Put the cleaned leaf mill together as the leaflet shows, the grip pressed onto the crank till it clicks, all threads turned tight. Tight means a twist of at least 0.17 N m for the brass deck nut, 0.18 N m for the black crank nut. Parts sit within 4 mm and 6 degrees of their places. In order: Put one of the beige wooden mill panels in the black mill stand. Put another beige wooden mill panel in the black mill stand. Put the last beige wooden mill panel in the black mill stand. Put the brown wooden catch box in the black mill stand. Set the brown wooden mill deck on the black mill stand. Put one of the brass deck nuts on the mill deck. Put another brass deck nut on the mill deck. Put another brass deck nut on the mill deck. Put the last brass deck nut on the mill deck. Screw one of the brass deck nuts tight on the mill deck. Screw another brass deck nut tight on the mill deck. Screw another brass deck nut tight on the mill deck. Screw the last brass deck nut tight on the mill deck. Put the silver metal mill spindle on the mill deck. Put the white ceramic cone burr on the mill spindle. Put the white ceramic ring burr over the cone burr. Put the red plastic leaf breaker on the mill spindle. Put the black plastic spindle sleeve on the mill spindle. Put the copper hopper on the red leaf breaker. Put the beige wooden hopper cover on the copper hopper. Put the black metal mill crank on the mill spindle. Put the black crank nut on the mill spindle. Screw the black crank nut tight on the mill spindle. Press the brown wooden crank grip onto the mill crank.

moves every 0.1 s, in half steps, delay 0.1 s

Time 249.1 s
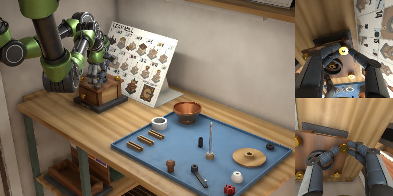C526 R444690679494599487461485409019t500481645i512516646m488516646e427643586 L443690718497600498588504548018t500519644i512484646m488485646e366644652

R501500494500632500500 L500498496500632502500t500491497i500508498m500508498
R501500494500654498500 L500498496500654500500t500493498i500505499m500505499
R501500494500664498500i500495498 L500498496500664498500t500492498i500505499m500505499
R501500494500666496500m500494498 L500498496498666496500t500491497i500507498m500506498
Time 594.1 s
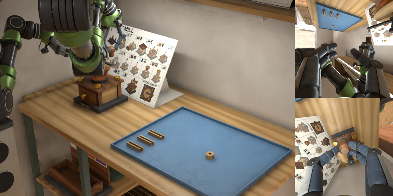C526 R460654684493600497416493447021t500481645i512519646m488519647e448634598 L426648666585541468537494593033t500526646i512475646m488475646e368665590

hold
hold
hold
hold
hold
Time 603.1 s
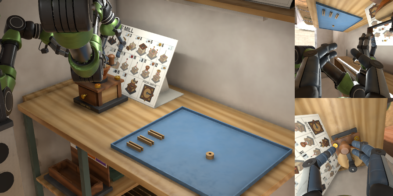C526 R459661683497600499416497446040t500471645i512528647m488528647e447638595 L426648666585541468537494593033t500526646i512475646m488475646e368665590

R483430508510498499500
R461422518516498498500
R434424528522496500500
R421432534522494502500
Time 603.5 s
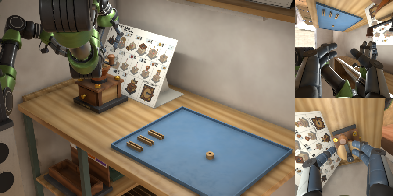C526 R455650686497600505416501445040t500471645i512528647m488528647e444635597 L426648666585541468537494593033t500526646i512475646m488475646e368665590

R423446531519494506500
R442462522513494507500
R467478511
hold
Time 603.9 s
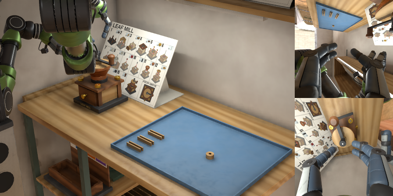C526 R444643691495599513418503443040t500471645i512528647m488528647e440633599 L425648666585541468537494593033t500526646i512475646m488475646e368665590

hold
hold
hold
hold
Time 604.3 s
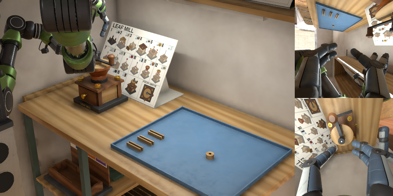C526 R444643691494599514418503443040t500471645i512528647m488528647e440632599 L426648666585541468537494593033t500526646i512475646m488475646e368665590

hold
hold
hold
hold
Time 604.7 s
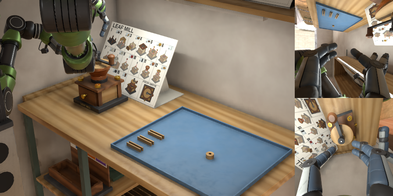C526 R444643691494599514418503443040t500471645i512528647m488528647e440632599 L426648666585541468537494593033t500526646i512475646m488475646e368665590

hold
hold
hold
hold
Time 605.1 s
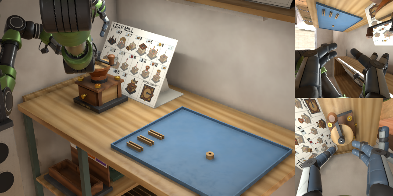C526 R444643691494599514418503443040t500471645i512528647m488528647e440632599 L426648666585541468537494593033t500526646i512475646m488475646e368665590

done
